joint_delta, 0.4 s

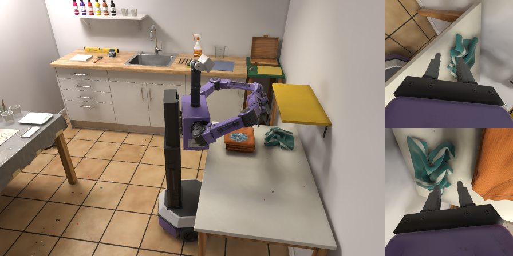R joints 121 14 74 94 70 91 143, 521 20 140, 38 -2 -92, -92 4 -38, 41. L joints 99 58 85 90 -51 -70 -96, 620 225 107, 35 -47 -81, 48 -65 59, 40. Torso joints 595. Base. Camera -74 -1534 1094, 6 85 -53, 100 -7 0

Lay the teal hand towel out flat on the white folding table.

L406481548435569588304497 B500500500
